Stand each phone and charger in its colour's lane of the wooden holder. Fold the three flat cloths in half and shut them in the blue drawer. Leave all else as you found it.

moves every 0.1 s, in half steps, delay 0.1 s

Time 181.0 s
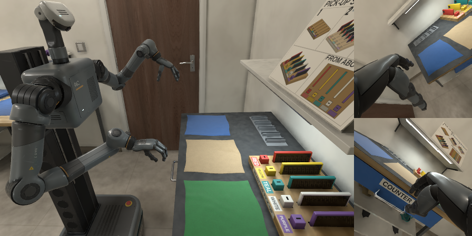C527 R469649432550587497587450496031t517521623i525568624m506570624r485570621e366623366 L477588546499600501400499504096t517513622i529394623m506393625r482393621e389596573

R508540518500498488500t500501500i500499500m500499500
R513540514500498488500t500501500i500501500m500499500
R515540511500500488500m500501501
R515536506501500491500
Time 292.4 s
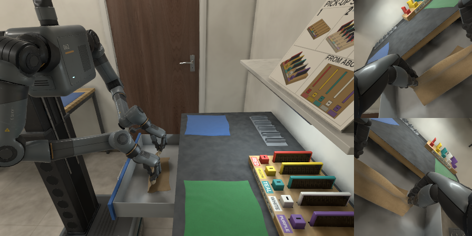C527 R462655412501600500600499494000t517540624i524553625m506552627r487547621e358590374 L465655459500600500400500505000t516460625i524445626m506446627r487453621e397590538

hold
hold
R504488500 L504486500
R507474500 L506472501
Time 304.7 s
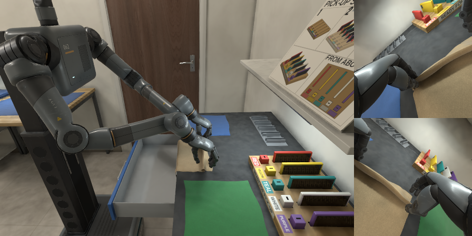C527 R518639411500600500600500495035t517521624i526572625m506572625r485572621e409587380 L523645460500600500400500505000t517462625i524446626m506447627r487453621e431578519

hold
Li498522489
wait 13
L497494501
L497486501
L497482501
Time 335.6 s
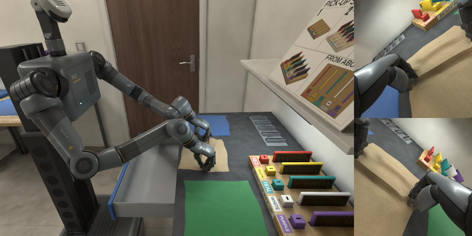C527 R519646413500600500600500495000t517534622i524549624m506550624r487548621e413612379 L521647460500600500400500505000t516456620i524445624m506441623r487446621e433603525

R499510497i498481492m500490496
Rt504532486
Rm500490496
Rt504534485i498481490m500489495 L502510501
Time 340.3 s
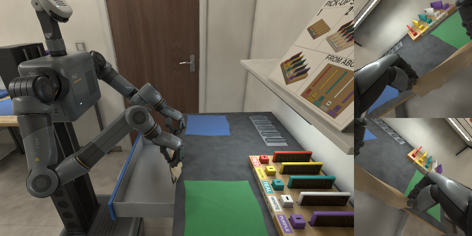C527 R486626394499600500600501495000t517533623i524548624m506549625r487548621e386615365 L487626443499600501400499505000t515455621i524446625m506442623r487450621e429607523

R494542490 L494542494
R497540494 L498542496
R499536497 L501536498
R499532497 L502530501
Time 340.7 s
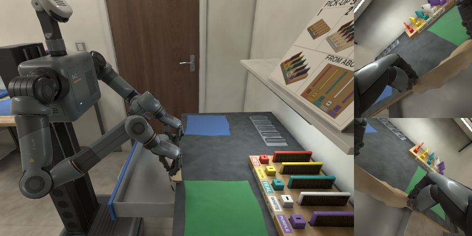C527 R485634393499600500600501495000t517533623i524548624m506549625r487548621e381616365 L486634441499600500400499505000t515455621i524446625m506442623r487450621e427609523

R499524497 L499524502
R499516497 L500516500
R499510497 L502508501
hold
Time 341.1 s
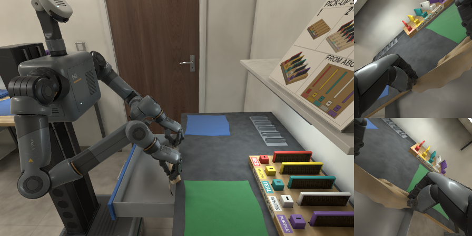C527 R485637392499600500600501495000t517533623i524548624m506549625r487548621e380616365 L486637441499600500400499505000t515455621i524446625m506442623r487450621e426609523

hold
hold
hold
hold
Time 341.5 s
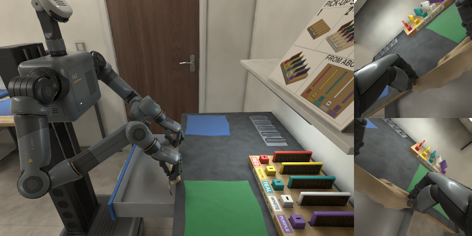C527 R485637392499600500600501495000t517533623i524548624m506549625r487548621e380616365 L486637441499600500400499505000t515455621i524446625m506442623r487450621e426609523

hold
hold
hold
hold
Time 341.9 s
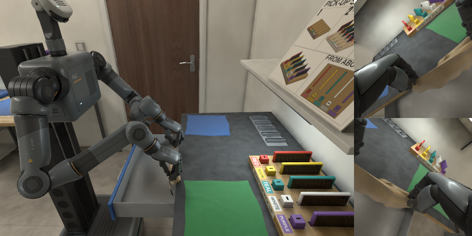C527 R485637392499600500600501495000t517533623i524548624m506549625r487548621e380616365 L486637441499600500400499505000t515455621i524446625m506442623r487450621e426609523

hold
hold
hold
hold
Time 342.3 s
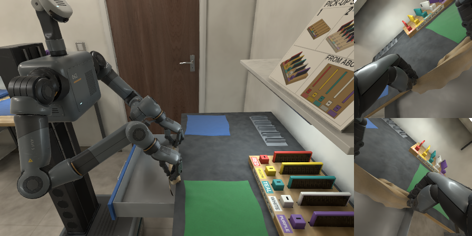C527 R485637392499600500600501495000t517533623i524548624m506549625r487548621e380616365 L486637441499600500400499505000t515455621i524446625m506442623r487450621e426609523

hold
hold
hold
hold
hold
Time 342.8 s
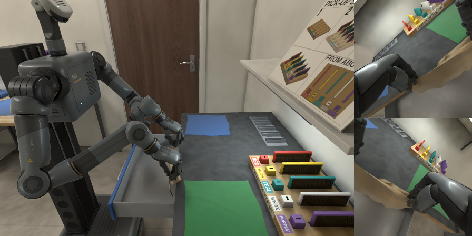C527 R485637392499600500600501495000t517533623i524548624m506549625r487548621e380616365 L486637441499600500400499505000t515455621i524446625m506442623r487450621e426609523

hold
R498496499 L501496503
R496488500 L498490503
R494482499498500499500 L496482502
R491476499 L495476501
R491472499 L492470502e510492503
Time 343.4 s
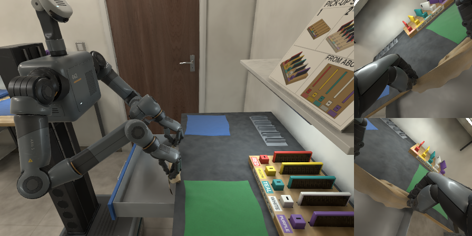C527 R484635393500600500600500495000t517533623i524548624m506549625r487548621e380616365 L485635441499600500400499505000t515455621i524446625m506442623r487450621e426609523

R490468501 L492468502
R490468501 L492468502
R490468501 L490468501500500500500
R487468502 L487466502
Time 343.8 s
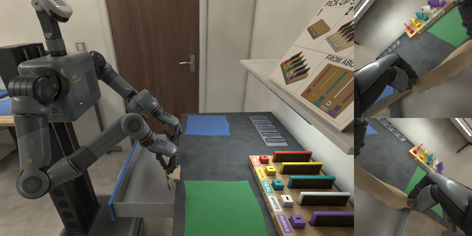C527 R482629393500600500600500495000t517533623i524548624m506549625r487548621e380615364 L483629441499600500400499505000t515455621i524446625m506442623r487450621e428608523

R486470501 L487468502
R484470500 L486470501
R483470502 L483470502
R483470502 L480472502
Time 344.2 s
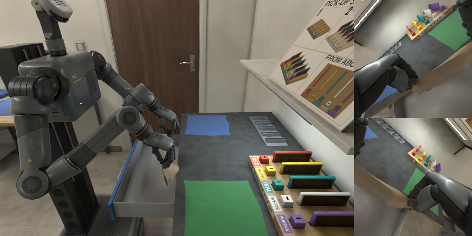C527 R479621393500600500600500495000t517533623i524548624m506549625r487548621e381615364 L480621441499600500400499505000t515455621i524446625m506442623r487450621e428608521

R481476501 L481476501
R484496500 L486496501
R488516500 L490518501
R493528500 L493532500
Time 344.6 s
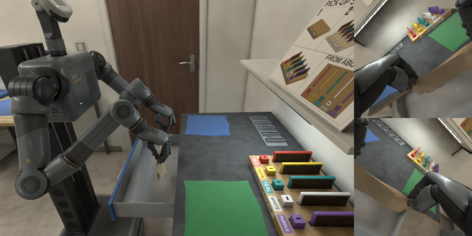C527 R475618393500600500600500495000t517533623i524548624m506549625r487548621e379615363 L477619442500600500400500505000t515455621i524446625m506442623r487450621e428608521

R497534501 L497534501
R498536499 L499534502
R498534499 L499534502
R503532499 L502534501e494502515
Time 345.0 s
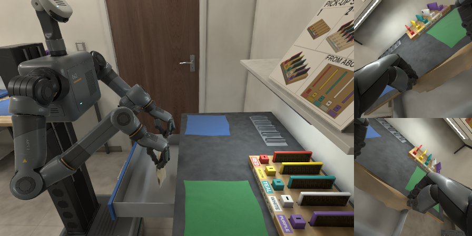C527 R474625393499600500600501495000t517533623i524548624m506549625r487548621e375615364 L476625442499600500400499505000t515455621i524446625m506442623r487450621e425610523

R505534499 L506534501
R510532499 L511532502
R514530499 L515532502
R520526498 L519528499
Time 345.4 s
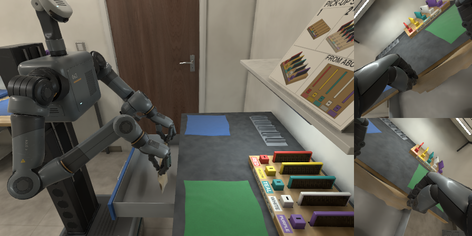C527 R476633393499600500600501495000t517533623i524548624m506549625r487548621e373616365 L477633442499600500400499505000t515455621i524446625m506442623r487450621e424610525

R523524497 L523524500
R523522497 L523520500499500497500
R522518499 L522518501
R516514500 L517516503
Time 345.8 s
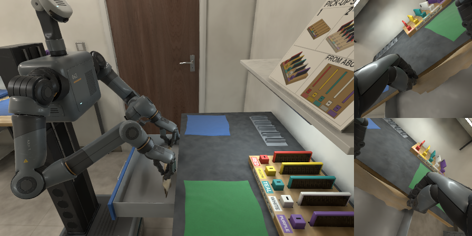C527 R481638393499600500600501495000t517533623i524548624m506549625r487548621e376616366 L482638441500600500400500505000t515455621i524446625m506442623r487450621e424610525

R510510499 L512510500
R505504499 L506504501
hold
hold
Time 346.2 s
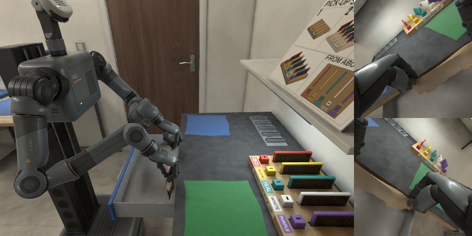C527 R482640393500600500600500495000t517533623i524548624m506549625r487548621e377616366 L484640441500600500400500505000t515455621i524446625m506442623r487450621e425610524

hold
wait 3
R503504499 L503504499
R504510498499500497500 L504512500
R503516499 L503518499499500502500
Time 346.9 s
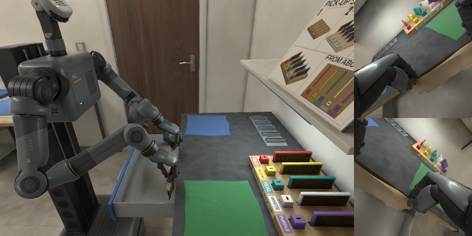C527 R483640393500600500600500495000t517533623i524548624m506549625r487548621e377616366 L484641441500600500400500505000t515455621i524446625m506442623r487450621e425610524

R498522499 L500522500
R491524499 L493522500
R484522500 L486522501
R481520501 L478522501
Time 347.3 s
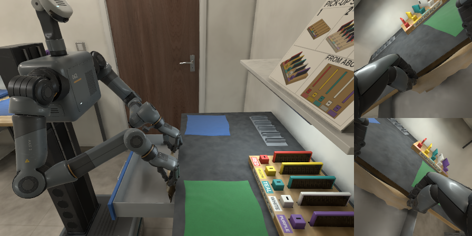C527 R481646393501600500600499495000t517533623i524548624m506549625r487548621e373617367 L483646441500600500400500505000t515455621i524446625m506442623r487450621e423611525

R478518501 L477520503e491504508
R477518500 L477518503e492502509
R477516500 L476518502
R477516500 L476516502
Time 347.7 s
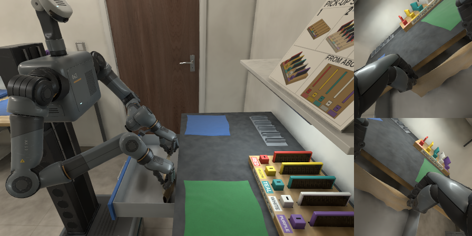C527 R477649393501600500600499495000t517533623i524548624m506549625r487548621e367616367 L478650441500600500400500505000t515455621i524446625m506442623r487450621e420612527

R475516499 L476516502
R475516499 L476516502
R475516499 L476516502
R477516500 L476516502
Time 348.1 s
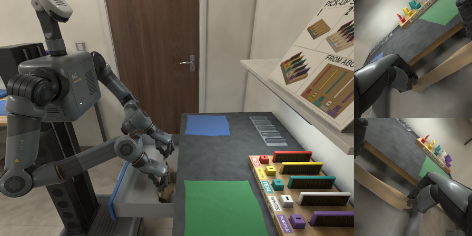C527 R471653393501600500600499495000t517533623i524548624m506549625r487548621e361616368 L472653441500600499400500505000t515455621i524446625m506442623r487450621e417614528

R476516502e475492495 L476516502
R476516502e475492495 L476516502
R477516500e475492499 L476516502
R477518500e475494504 L477516503
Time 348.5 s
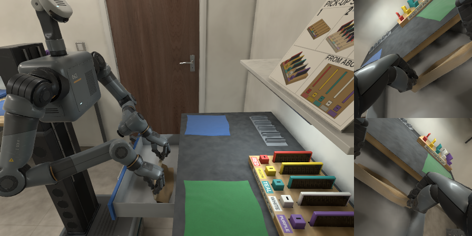C527 R466656394501600500600499495000t517533623i524548624m506549625r487548621e356614368 L467657442500600499400500505000t515455621i524446625m506442623r487450621e414615529

R475518499 L477518503
R477516500 L476518502
R477516500 L476518502
R477518500 L477518503
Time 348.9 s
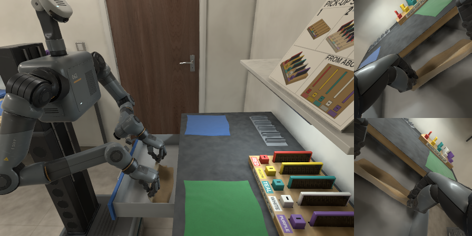C527 R461660394501600500600499495000t517533623i524548624m506549625r487548621e351613369 L462660442500600499400500505000t515455621i524446625m506442623r487450621e410616530

R477518500 L477518503
R477518500 L477518503
R477518500 L477518503e493500505
R478518499 L478518501
